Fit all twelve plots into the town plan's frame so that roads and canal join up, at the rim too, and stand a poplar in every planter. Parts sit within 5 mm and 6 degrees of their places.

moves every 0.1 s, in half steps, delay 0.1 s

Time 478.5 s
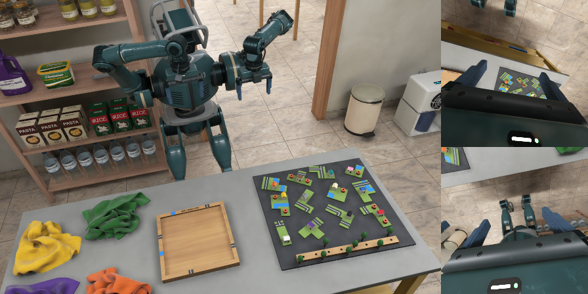C542 R453681510501600500403500477110e382644529 L519694528501600500597499524110e554651594

R500462500e500460500 L500462500e500460500
R500470500e497460498 L500468500e503462500
R500482500e497472498 L500482500e504474498
L500496500
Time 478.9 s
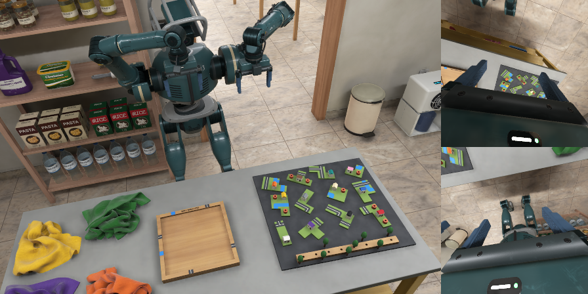C542 R453673510501600500403500477110e382634529 L519687528501600500597499524110e554641594

hold
R500500500
hold
hold
B501501496
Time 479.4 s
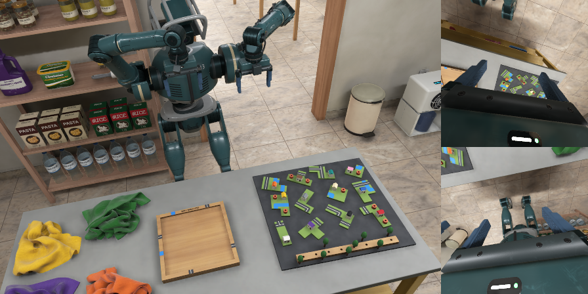C542 R453673510501600500403500477110e382634528 L519687528501600500597499524110e554641594

B505502483
B509504466
B514505451
B517506441
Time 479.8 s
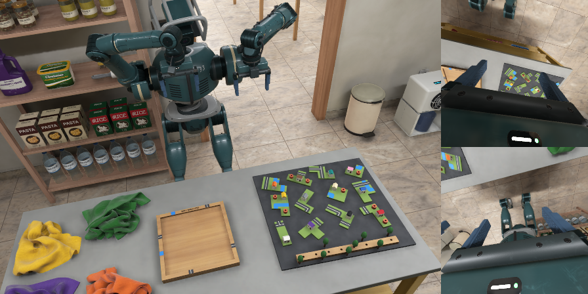C542 R449673508501600499401500483110e380634530 L516687521501600500599499517110e555641586

B518507436
B517507437
B516506443
B513505455
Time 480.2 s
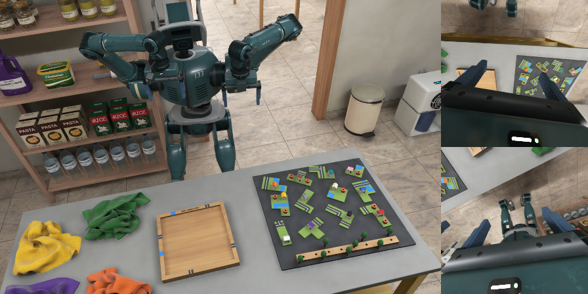C542 R436673501501600499400501502110e373634536 L504687501501600500600499498110e556641559

B508503471
B503501488
B500500498
B500500499
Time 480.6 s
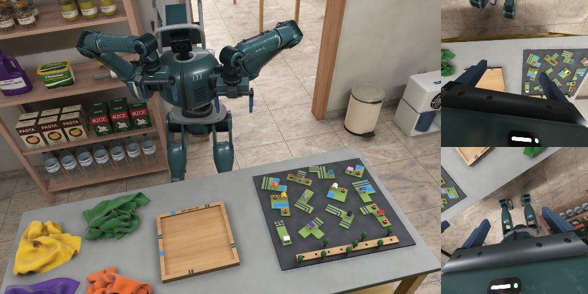C542 R431673499501600500400501510110e369634540 L498687494501600500600499491110e553641544

B501501497
B502501495
B502501493
B503501490
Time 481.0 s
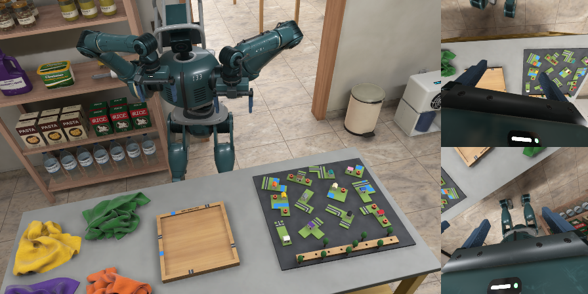C542 R430673499500600499401500511110e369634540 L498687493501600500599499489110e553641543

B503501489
B503501488
B504502487
B504502486
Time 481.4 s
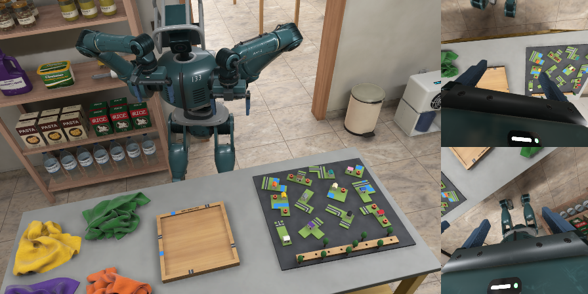C542 R427673498500600499401500514110e368634541 L495687490501600500599499486110e552641539

B504502485
B504502485
B505502484
B505502483
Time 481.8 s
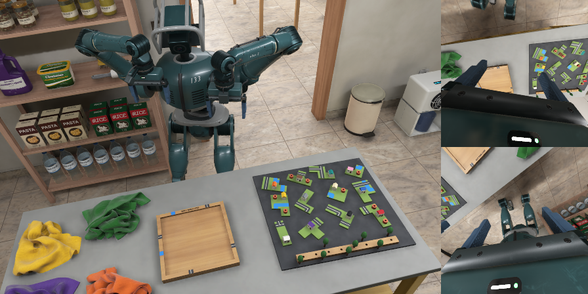C542 R424673497500600499402500519110e366634544 L491687486501600499598499481110e550641531

B505502482
B505502483
B505502483
B504502483
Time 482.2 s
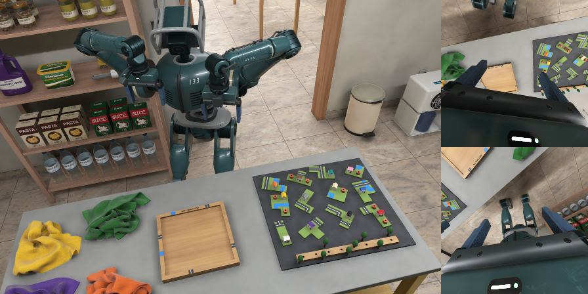C542 R420673496500600499403501524110e365634545 L486687482501600499597499477110e548641525

B504502483
B504502484
B505502484
B504501485
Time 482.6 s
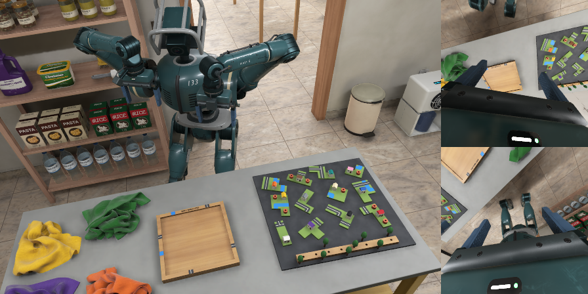C542 R416673496500600499404501530110e364634548 L481687478501600499596499471110e545641516

B504501486
B504502487
B503502488
B503501490
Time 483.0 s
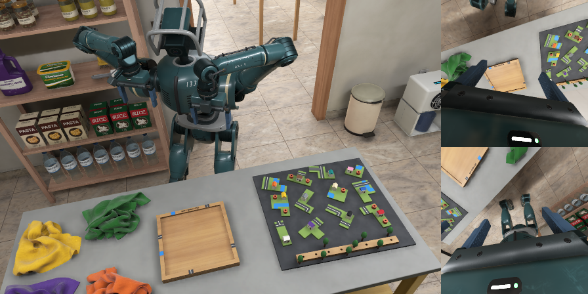C542 R413673496500600499406501533110e363634550 L478687475501600499595499468110e543641512

B502501491
B502501493
B502501495
B501500496
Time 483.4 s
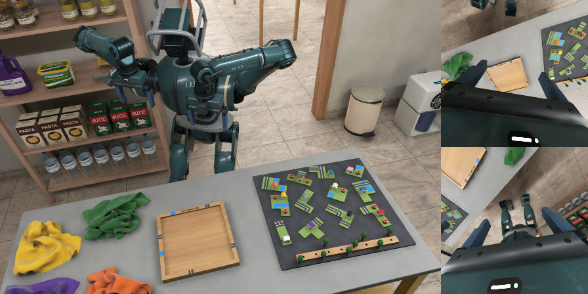C542 R411673496500600499406501535110e362634551 L475687473501600499594499465110e542641508

hold
hold
B501500499
hold
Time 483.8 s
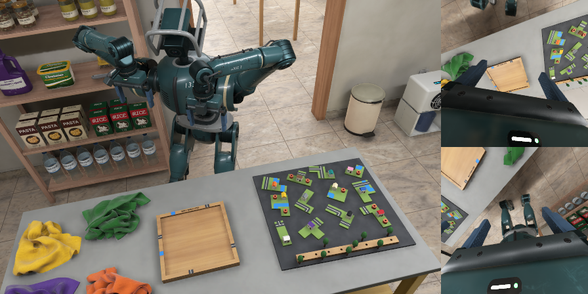C542 R410673496500600499407501536110e362634551 L475687473501600499594499465110e541641507

B501501498
B500501497
B500500497
B501500496
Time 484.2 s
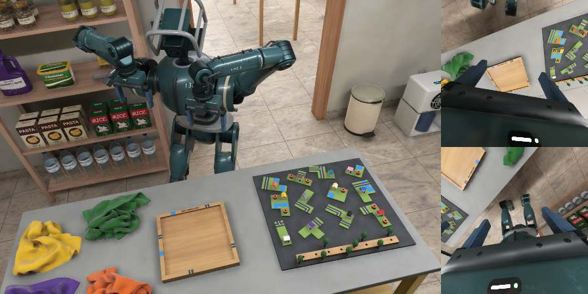C542 R410673496500600499407500537110e362634552 L474687473501600499593499464110e541641506

B502501495
B502501495
B501501495
B501501494
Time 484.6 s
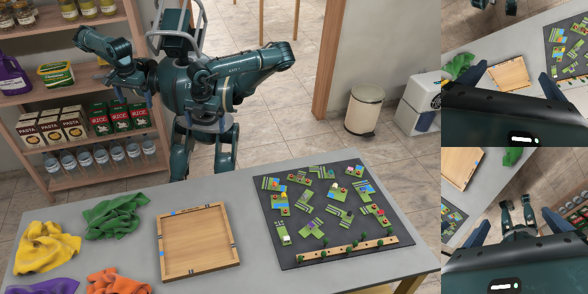C542 R409673495500600499407500538110e362634552 L473687471501600499593499463110e540641504

B502501493
B502500493
B502500492
B502501492
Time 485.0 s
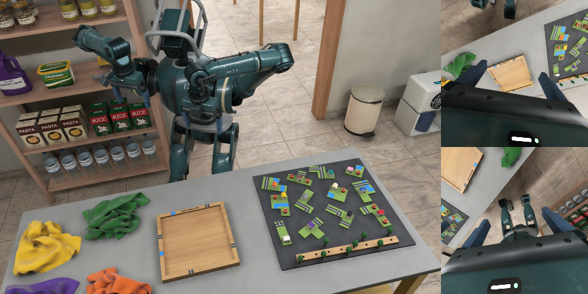C542 R407673496500600499408500540110e361634554 L470687470501600499592499460110e538641501

B503501492
B503501492
B502501491
B502501491
